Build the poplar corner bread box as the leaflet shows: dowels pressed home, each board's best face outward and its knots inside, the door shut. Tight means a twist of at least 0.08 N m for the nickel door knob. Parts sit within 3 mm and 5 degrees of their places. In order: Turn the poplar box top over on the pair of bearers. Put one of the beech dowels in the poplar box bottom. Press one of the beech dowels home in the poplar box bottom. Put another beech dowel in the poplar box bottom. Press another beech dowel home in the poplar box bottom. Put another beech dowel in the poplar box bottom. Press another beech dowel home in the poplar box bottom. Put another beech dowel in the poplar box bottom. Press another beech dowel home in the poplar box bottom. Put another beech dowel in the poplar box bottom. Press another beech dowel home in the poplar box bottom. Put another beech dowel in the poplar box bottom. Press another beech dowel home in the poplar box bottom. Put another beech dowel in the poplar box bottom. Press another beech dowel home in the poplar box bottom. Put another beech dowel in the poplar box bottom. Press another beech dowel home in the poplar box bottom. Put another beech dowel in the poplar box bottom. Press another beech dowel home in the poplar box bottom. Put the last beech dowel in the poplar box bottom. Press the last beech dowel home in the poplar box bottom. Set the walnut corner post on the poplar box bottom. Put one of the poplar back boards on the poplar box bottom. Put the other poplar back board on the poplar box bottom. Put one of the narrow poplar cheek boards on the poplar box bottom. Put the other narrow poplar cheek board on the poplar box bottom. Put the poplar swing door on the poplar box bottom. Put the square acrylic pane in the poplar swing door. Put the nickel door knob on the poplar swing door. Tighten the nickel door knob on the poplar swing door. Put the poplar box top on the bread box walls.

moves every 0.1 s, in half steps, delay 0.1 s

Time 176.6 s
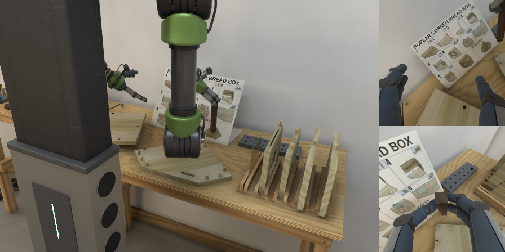C525 R522613561567568530541499409013t500485645i512515646m488516646e498600446 L447607580566540564539554426126t500575645i512426647m488426647e398600475

R433516508503514501500
R465526501
R485530499
R495530497
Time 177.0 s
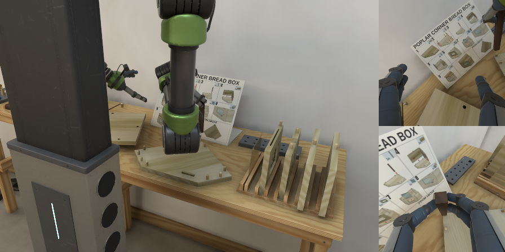C525 R514616562568568526536500407013t500485645i512515646m488516646e497600449 L447607580566540564539554426126t500575645i512426647m488426647e398600475

R499524498
R499516498
hold
hold
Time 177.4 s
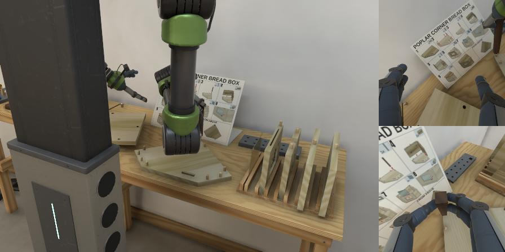C525 R514620562568568526536500407013t500485645i512515646m488516646e497600448 L447607580566540564539554426126t500575645i512426647m488426647e398600475

hold
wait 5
R503498497
hold
hold
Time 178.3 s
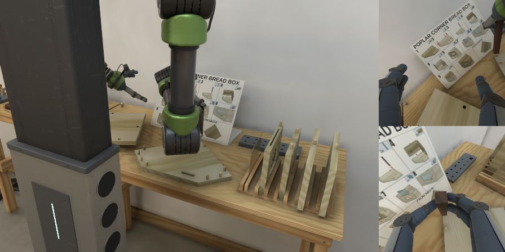C525 R514620562568568526536500407013t500485645i512515646m488516646e497600448 L447607580566540564539554426126t500575645i512426647m488426647e398600475

hold
hold
R499500498500502500500t500514495m500486495
R501502496500504500500
R501504496500506500500
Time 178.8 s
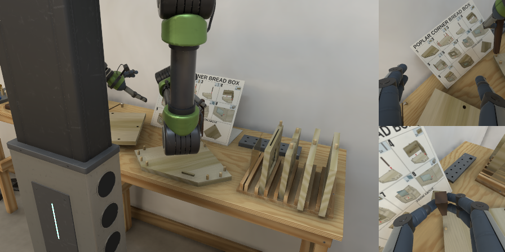C525 R514620562568568526535500406013t500485645i512515646m488515646e497600448 L447607580566540564539554426126t500575645i512426647m488426647e398600475

R500508494500506500500
R501510496
R501514496
R501520497
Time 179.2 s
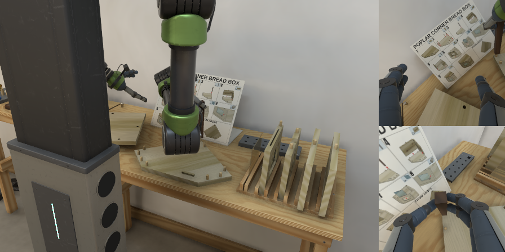C525 R514622561569568524533500405013t500485645i512515646m488515646e497600448 L447607580566540564539554426126t500575645i512426647m488426647e398600475

R499524498
R499524498
R499522498
hold
